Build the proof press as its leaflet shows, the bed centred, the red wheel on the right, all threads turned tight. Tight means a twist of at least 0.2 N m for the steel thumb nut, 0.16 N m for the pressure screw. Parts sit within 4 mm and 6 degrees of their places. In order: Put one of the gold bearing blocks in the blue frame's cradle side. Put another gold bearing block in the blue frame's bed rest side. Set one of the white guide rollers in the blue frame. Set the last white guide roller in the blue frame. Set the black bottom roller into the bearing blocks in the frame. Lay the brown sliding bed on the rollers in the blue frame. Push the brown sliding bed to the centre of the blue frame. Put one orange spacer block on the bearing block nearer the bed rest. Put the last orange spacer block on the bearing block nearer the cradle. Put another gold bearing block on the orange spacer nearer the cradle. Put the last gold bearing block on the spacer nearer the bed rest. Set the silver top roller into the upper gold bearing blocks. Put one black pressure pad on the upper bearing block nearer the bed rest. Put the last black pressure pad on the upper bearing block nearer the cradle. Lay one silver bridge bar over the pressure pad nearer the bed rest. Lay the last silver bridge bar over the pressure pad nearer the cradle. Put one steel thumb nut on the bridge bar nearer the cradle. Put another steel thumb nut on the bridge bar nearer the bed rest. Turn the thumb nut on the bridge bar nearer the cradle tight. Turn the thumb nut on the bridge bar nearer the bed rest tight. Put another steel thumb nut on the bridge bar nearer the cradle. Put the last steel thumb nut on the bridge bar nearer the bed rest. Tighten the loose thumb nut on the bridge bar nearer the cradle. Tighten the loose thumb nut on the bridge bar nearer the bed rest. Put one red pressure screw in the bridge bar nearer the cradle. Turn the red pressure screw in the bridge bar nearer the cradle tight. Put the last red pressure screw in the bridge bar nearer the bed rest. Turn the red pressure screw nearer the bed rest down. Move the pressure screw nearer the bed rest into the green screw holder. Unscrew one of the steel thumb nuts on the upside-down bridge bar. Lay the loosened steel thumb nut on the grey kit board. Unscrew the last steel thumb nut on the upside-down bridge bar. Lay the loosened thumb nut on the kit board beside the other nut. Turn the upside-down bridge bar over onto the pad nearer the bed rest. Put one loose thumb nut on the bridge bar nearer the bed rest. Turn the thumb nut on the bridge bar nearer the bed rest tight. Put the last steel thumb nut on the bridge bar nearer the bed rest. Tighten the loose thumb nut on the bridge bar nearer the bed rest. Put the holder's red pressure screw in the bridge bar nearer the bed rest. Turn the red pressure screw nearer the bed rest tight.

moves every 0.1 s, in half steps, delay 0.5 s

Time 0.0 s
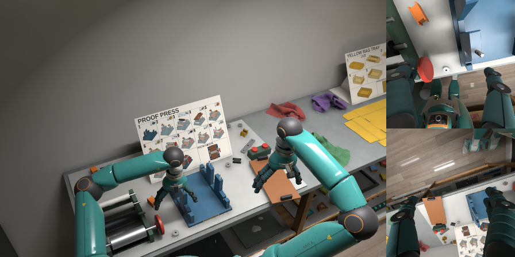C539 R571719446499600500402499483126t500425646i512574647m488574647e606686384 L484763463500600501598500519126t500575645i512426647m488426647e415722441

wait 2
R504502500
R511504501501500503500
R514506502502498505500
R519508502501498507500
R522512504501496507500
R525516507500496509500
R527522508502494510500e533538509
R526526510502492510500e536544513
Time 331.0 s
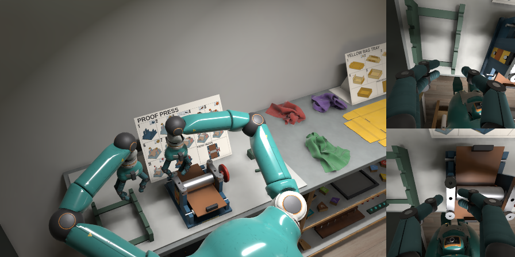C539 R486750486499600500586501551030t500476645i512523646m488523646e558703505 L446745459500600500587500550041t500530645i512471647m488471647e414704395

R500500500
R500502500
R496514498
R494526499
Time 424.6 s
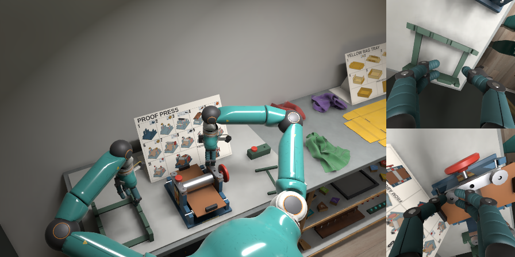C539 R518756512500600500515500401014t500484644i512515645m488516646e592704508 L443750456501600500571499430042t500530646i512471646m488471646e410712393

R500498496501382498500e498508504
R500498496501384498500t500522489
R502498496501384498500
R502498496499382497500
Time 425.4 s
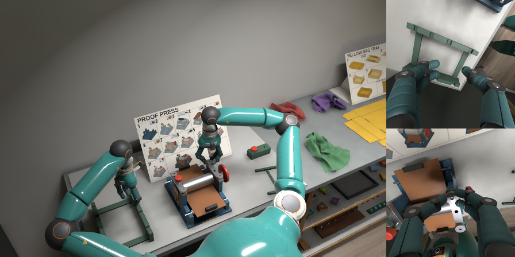C539 R517756511500600501593500536014t500485644i512515646m488516646e591709511 L443750456501600500571499430042t500530646i512471646m488471646e410712393

R502498501501382498500t500521490i500483493m500481492
R504498502501382498500
R504498502500382500500t500516493i500487495m500485494e501508503
R501498503500384500500t500506498i500495498m500495498
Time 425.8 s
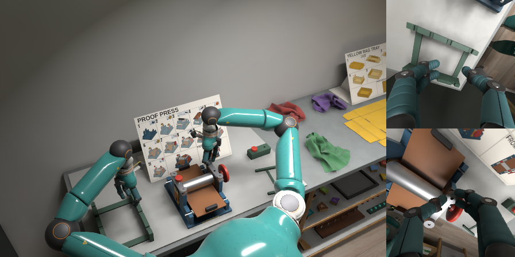C539 R518756510500600500531500595014t500485644i512515646m488516646e591713512 L443750456501600500571499430042t500530646i512471646m488471646e410712393

R501498503501400498500t500499500i500501500m500501500
R500498500501482498500t500498500i500502500m500502500
R500498500500570500500t500497500i500503500m500503500
R498498499499608502500t500497500i500504500m500504500e505482494
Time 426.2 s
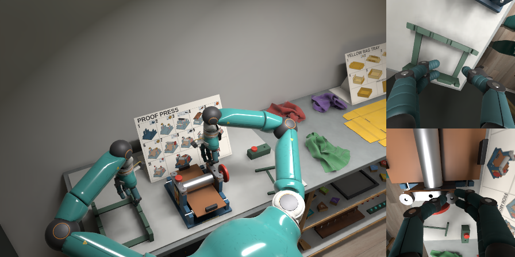C539 R518756510500600500445500583014t500485644i512515646m488516646e591716514 L443750456501600500571499430042t500530646i512471646m488471646e410712393

R499500497499616502500t500493500i500507500m500506500
R499500497499618502500t500493500i500507500
R498502499500618500500t500495501i500504501
R497502501500616500500m500502500e501482494
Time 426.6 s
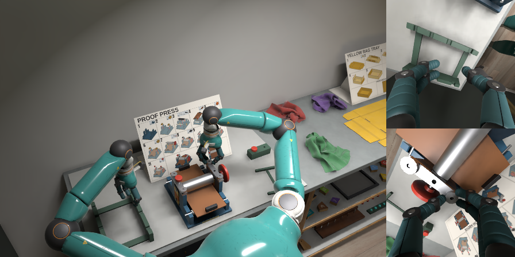C539 R518756511500600500409500541018t500482645i512517646m488518647e590718514 L443750456501600500571499430042t500530646i512471646m488471646e410712393

R496500500501616503500
R497498501501618503500
R499500502499618502500
R499500502499618502500e501484494
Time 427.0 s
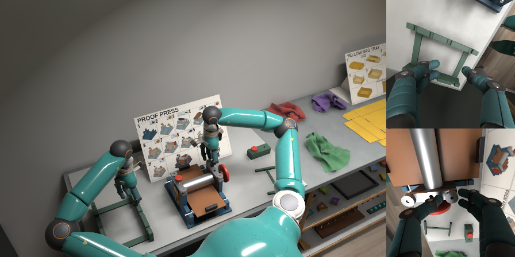C539 R518755510499600500471500596030t500476645i512523646m488523647e591715513 L443750456501600500571499430042t500530646i512471646m488471646e410712393

R499500502500616500500
R499500502500616500500
R499500502499618502500e499484493
R501500503499618502500
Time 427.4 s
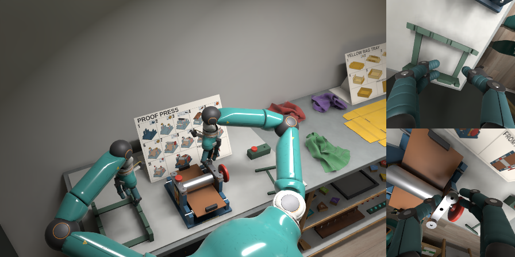C539 R517756511500600501556500583034t500474646i512525647m488525647e591712512 L443750456501600500571499430042t500530646i512471646m488471646e410712393

R501498503500616500500
R502500501500616500500
R502500501499618502500e504484491
R502500501499618502500
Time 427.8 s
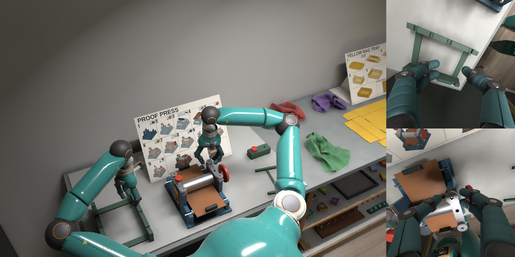C539 R517756511500600500600500508034t500474646i512525647m488525647e591709511 L443750456501600500571499430042t500530646i512471646m488471646e410712393

R502500501500616500500
R503500499500616500500e502484492
R503500499500618500500
R503500499500618500500
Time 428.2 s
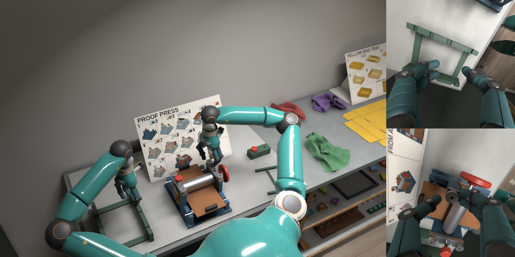C539 R517756511501600500569500428034t500474646i512525647m488525647e591706510 L443750456501600500571499430042t500530646i512471646m488471646e410712393

R503504499500616500500t500505500i500495500m500496500e504484491
R501502498501616503500t500512500i500489500m500488500
R501500498501610503500t500508498i500493498m500494499
R501500498500568500500t500503500i500497500m500498500
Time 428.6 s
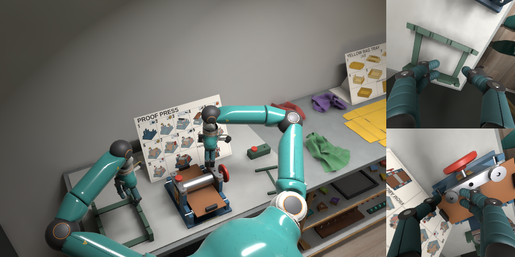C539 R518756512500600500487500401034t500474646i512525647m488525647e592703508 L443750456501600500571499430042t500530646i512471646m488471646e410712393

Rt500504499i500497499m500497499
R500500500500504500500t500513495i500490497m500488496
Rt500523489i500482493m500481493
Rt500527486i500479491m500479491
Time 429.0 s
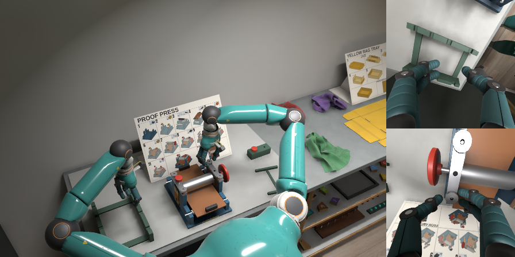C539 R518756511500600500410500457021t500481646i512519647m488519647e593699506 L443750456501600500571499430042t500530646i512471646m488471646e410712393

Rt500524488i500481492m500481492
R500498500500490500500t500519491i500485494m500485494
R497498501500450500500t500518492i500486495
R496498503500406500500t500515493i500488495m500487495e497508505
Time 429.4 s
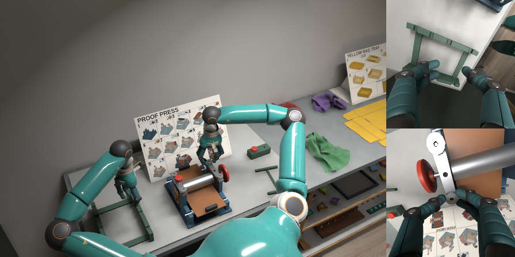C539 R518756511500600500403500476015t500484645i512516646m488517646e593698505 L443750456501600500571499430042t500530646i512471646m488471646e410712393

R496498503500388500500i500488496m500488496
R497498501501384498500t500517492i500487495m500487495
R497498501501382498500t500520491i500485494m500485494
R496498500501382498500m500484494e495510506
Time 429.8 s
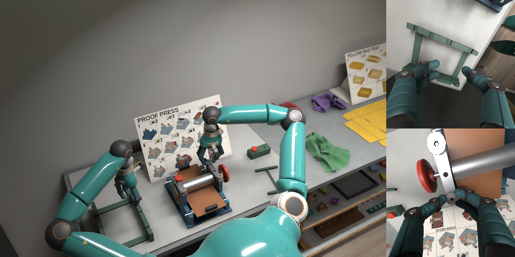C539 R519756511500600500404500473014t500485644i512515646m488516646e593699506 L443750456501600500571499430042t500530646i512471646m488471646e410712393

R496498500500382500500
R496498498500382500500
R496498498501382498500m500485494
R496498498501382498500e494508504
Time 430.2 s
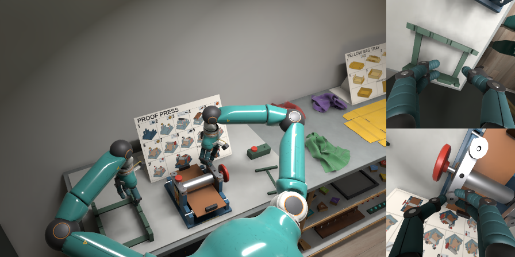C539 R518756512500600500450500413014t500484645i512515646m488516646e593701507 L443750456501600500571499430042t500530646i512471646m488471646e410712393

R497498496500384500500
R497498496500384500500
R499498497501382498500t500518491
R500498496501382498500e498508504
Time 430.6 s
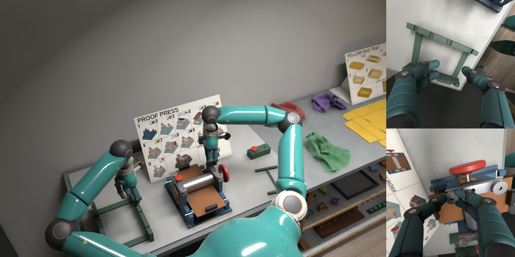C539 R518756512500600500537500407014t500484645i512515646m488516646e592705509 L443750456501600500571499430042t500530646i512471646m488471646e410712393

R500498496500382500500
R502498496500382500500t500516493i500487495m500487495
R502498496500384500500t500518492i500485494m500485494e500510504
R502498496501384498500
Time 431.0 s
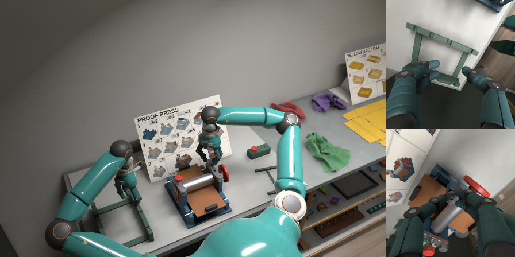C539 R517756511500600500595500470014t500485645i512515646m488516646e591708510 L443750456501600500571499430042t500530646i512471646m488471646e410712393

R503498499501382498500
R503498499501382498500
R503498499501384498500e501508503
R504498502499382497500t500513495i500490496m500489496
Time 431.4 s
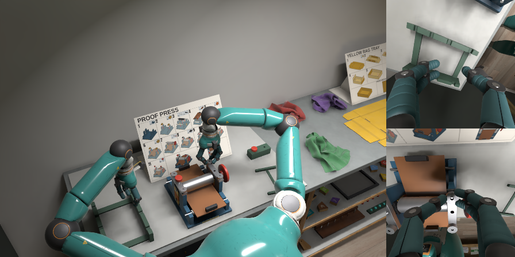C539 R517756511500600500583500556014t500484645i512515646m488516646e591711512 L443750456501600500571499430042t500530646i512471646m488471646e410712393

R504498502498382499500
R504498502500384500500t500509496i500493497m500492497
R504498502501384498500t500504499i500497499m500497499e496508503
R501498503501398498500t500499500i500501500m500501500
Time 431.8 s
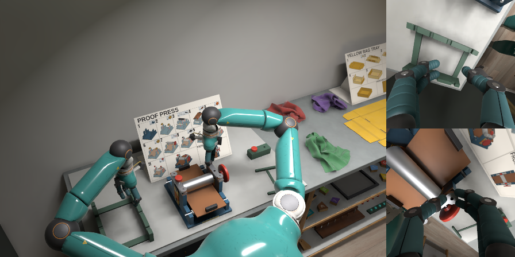C539 R518756510500600501509499600014t500484645i512515646m488516646e591714513 L443750456501600500571499430042t500530646i512471646m488471646e410712393

R500498500500480500500t500498500i500502500m500502500
R500498500500570500500t500497500i500503500m500503500
R498498499500610500500t500497500i500504500m500504500e503484495
R498500499499616502500t500493500i500508500m500506500
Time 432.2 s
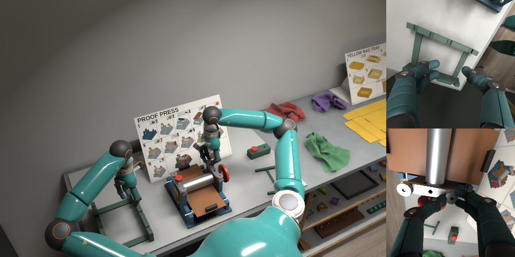C539 R518756511499600500428500569015t500484645i512515646m488516646e591717514 L443750456501600500571499430042t500530646i512471646m488471646e410712393

R498500499501618503500t500493500i500506500
R498500499500618500500t500495500e503484495
R498500499499618502500t500498500
R496500498499616502500
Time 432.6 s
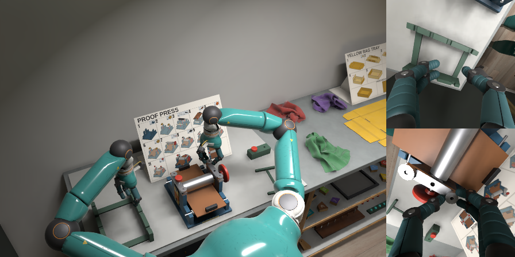C539 R518755511500600500418500557020t500481645i512518647m488519646e590717514 L443750456501600500571499430042t500530646i512471646m488471646e410712393

R498502499500616500500e503486495
R499500502500618500500
R499498502499618502500
R498500504499618502500e501484494
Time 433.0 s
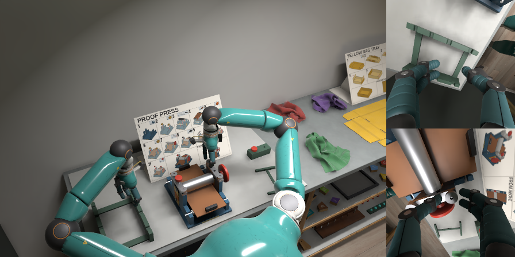C539 R518755511500600500493500600033t500474645i512525647m488524646e591714513 L443750456501600500571499430042t500530646i512471646m488471646e410712393

R498500504500616500500
R499500502502616501500
R499500502502618501500
R501500503499618502500e503486493
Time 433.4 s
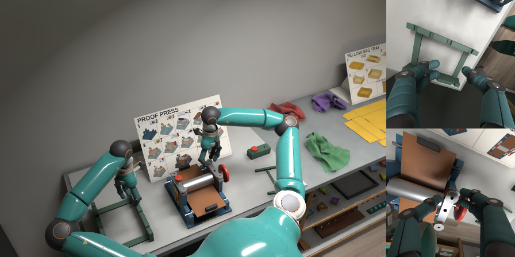C539 R517755511500600500573500568034t500474645i512525647m488525646e591711512 L443750456501600500571499430042t500530646i512471646m488471646e410712393

R502500501499616502500
R502500501500616500500
R502500501500618500500e504482491
R502500501499618502500
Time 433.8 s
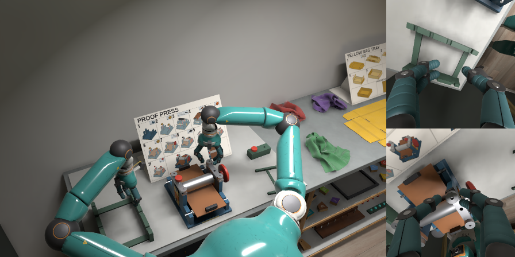C539 R517755511500600500599500486034t500474645i512525647m488525646e591708511 L443750456501600500571499430042t500530646i512471646m488471646e410712393

R503498499499616502500
R503500499500616500500
R503502499500618500500e504484491
R501502498500618500500t500504500i500496500m500496500
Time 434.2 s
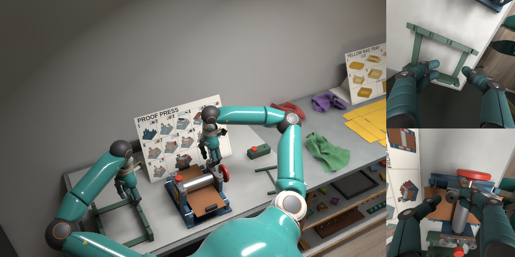C539 R517755512500600500551500414034t500474645i512525647m488525646e592705509 L443750456501600500571499430042t500530646i512471646m488471646e410712393

R501502498500616500500t500512500i500488500m500489500
R501502498499608502500t500507498i500494499m500495499e502484490
R503500499499568502500t500502500i500498500m500498500
R501498498500524500500t500502500i500498500m500499500
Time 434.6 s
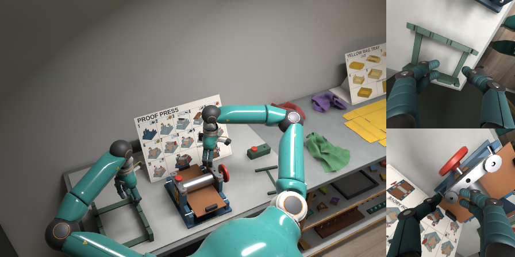C539 R518755512500600500465500406034t500474645i512525647m488525646e592702508 L443750456501600500571499430042t500530646i512471646m488471646e410712393

R500500500t500511497i500491498m500491498
Rt500517493i500486495m500486495
Rt500514494i500489496m500489496
Rt500515494i500489496m500488496
